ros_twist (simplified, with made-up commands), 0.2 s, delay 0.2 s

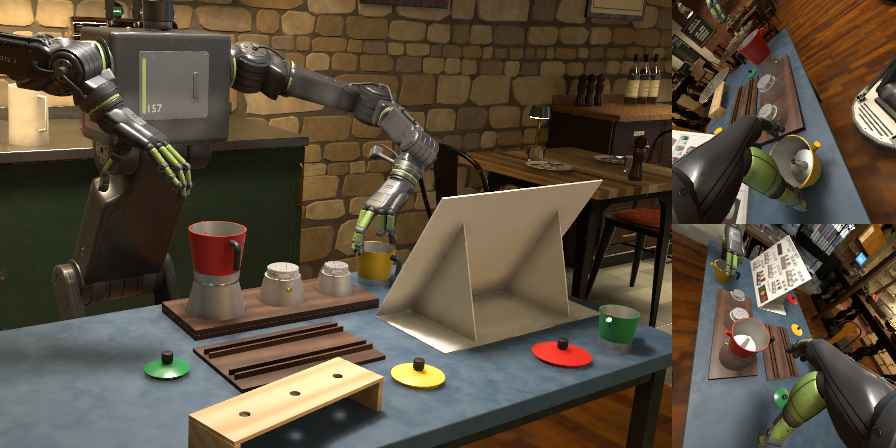R 474 -250 253, 0 0 -100, 64 77 0, 96, tips 15 -20 119, 21 113 120, 4 114 121, -13 114 118, -28 110 99. L 455 285 86, -1 0 -100, -18 98 0, 96, tips 15 11 123, 24 -105 125, 6 -106 126, -10 -40 66, -21 -39 60. Base. Camera 1705 -847 567, -75 61 -26, 62 78 6

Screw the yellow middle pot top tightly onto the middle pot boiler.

right_twist: {linear: {x: 0.000, y: 0.000, z: 0.000}, angular: {x: 0.00, y: 0.00, z: 0.00}}
right_gripper: {position: 0.096}
right_thumb: {thumb_x: 0.000, thumb_y: 0.000, thumb_z: 0.000}
right_index: {index_x: 0.000, index_y: 0.000, index_z: 0.000}
right_middle: {middle_x: 0.000, middle_y: 0.000, middle_z: 0.000}
right_ring: {ring_x: 0.000, ring_y: 0.000, ring_z: 0.000}
right_little: {little_x: 0.000, little_y: 0.000, little_z: 0.000}
left_twist: {linear: {x: 0.000, y: 0.001, z: -0.012}, angular: {x: -0.02, y: -0.03, z: -0.05}}
left_gripper: {position: 0.075}
left_thumb: {thumb_x: 0.000, thumb_y: -0.053, thumb_z: 0.002}
left_index: {index_x: 0.000, index_y: 0.054, index_z: 0.003}
left_middle: {middle_x: 0.000, middle_y: 0.044, middle_z: 0.000}
left_ring: {ring_x: 0.000, ring_y: 0.000, ring_z: 0.000}
left_little: {little_x: 0.000, little_y: 0.000, little_z: 0.000}
cmd_vel: {linear: {x: 0.000, y: 0.000}, angular: {z: 0.00}}
